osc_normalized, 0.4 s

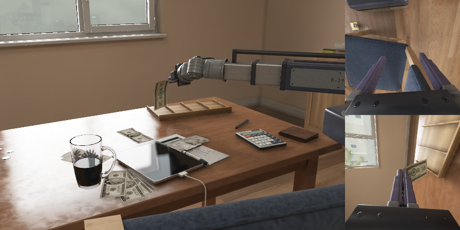R 357 -825 930, -11 -93 -35, 4 35 -94, 1. L 509 170 776, 0 0 -100, 0 100 0, 80. Camera 1075 423 1233, -48 -83 -30, -86 50 -1

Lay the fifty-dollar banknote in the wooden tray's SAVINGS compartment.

[-0.224, -0.467, -0.041, 0.043, -0.009, -0.057, 1.00, 0.000, 0.000, 0.000, 0.000, 0.000, 0.000, -1.00]
